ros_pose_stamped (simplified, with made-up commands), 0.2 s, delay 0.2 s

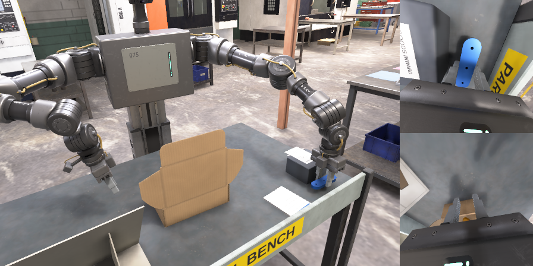R 407 -251 132, -1 26 -97, -100 -4 0, 30. L 624 479 37, -1 0 -100, 100 7 -1, 33. Base. Camera 1191 -257 680, -82 35 -45, 41 91 -5
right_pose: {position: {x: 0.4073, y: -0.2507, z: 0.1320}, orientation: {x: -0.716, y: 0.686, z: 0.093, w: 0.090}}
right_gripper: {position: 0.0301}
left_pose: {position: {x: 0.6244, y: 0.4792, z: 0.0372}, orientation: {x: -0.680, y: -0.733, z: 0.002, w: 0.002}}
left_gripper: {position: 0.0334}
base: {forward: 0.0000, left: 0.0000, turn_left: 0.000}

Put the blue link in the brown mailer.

right_pose: {position: {x: 0.4068, y: -0.2505, z: 0.1636}, orientation: {x: -0.716, y: 0.686, z: 0.093, w: 0.091}}
left_pose: {position: {x: 0.6247, y: 0.4792, z: 0.0694}, orientation: {x: -0.680, y: -0.733, z: 0.002, w: 0.001}}
left_gripper: {position: 0.0000}
base: {forward: 0.0001, left: 0.0000, turn_left: 0.000}
